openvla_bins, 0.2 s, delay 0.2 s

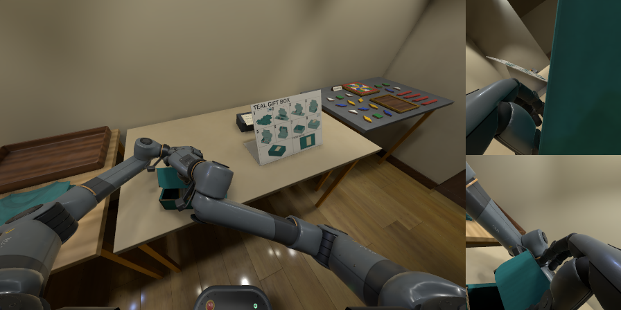R -185 56 524, -34 38 86, -63 -77 8, 70, tips 17 3 124, 27 90 125, 6 90 124, -16 90 121. L -169 49 719, 44 60 67, -87 48 14, 24, tips 17 -27 124, 25 -67 124, 6 -67 124, -14 -67 121. Base. Head 0 45. Camera 1380, 0 -71 -71

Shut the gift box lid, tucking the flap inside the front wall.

128 138 133 128 128 128 185 128 128 128 128 128 128 128 128 128 128 128 128 128 128 128 128 128 128 62 128 128 128 128 128 128 128 128 128 128 128 128 128 128 128 128 128
